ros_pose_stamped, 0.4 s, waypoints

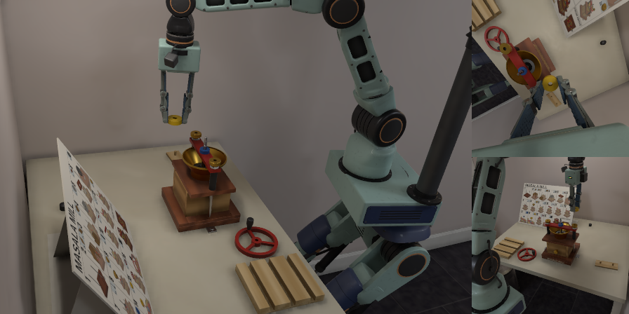R 567 -28 269, 1 0 -100, 100 -1 1, 34. Camera 648 1057 783, -19 -85 -50, -98 16 11
pose: {position: {x: 0.5673, y: -0.0284, z: 0.2688}, orientation: {x: 0.712, y: 0.702, z: 0.003, w: 0.003}}
gripper: {position: 0.0343}

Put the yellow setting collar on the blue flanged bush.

pose: {position: {x: 0.5041, y: 0.0005, z: 0.2923}, orientation: {x: 0.716, y: 0.698, z: -0.001, w: -0.002}}
gripper: {position: 0.0262}
